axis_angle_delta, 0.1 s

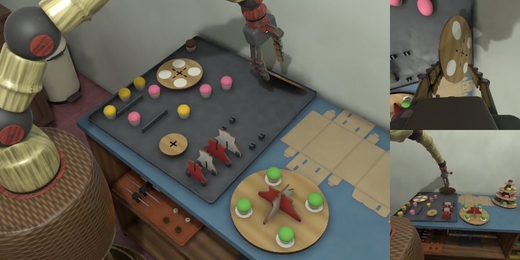R 793 -215 961, 21 -18 -96, 97 -9 23, 70. Base. Camera -144 -846 1899, 45 50 -74, 68 -73 -7

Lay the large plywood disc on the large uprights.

position: 0.6 0.3 0.7; rotation: 0.13 -0.81 0.57 4.4; gripper: 7.0
base: 0.0 0.0 0.0
